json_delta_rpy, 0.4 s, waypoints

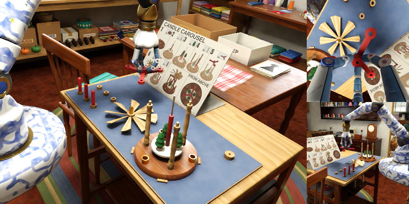R 559 140 188, 1 1 -100, 95 33 1, 22, tips 0 -20 145, 16 9 145, -16 9 145. Base. Camera 82 -640 606, 48 70 -52, 85 -52 9

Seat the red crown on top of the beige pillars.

{"arm": {"position": {"x": -28.8, "y": -125.3, "z": 81.3}, "rotation": {"roll": -1.0, "pitch": 1.1, "yaw": 5.7}, "grip": 0.05, "thumb": {"thumb_x": 0.0, "thumb_y": 18.2, "thumb_z": -8.9}, "index": {"index_x": -23.4, "index_y": -13.0, "index_z": -14.5}, "middle": {"middle_x": 23.3, "middle_y": -13.1, "middle_z": -14.4}}, "base": {"forward": 0.0, "left": -0.1, "turn_left": 0.0}}
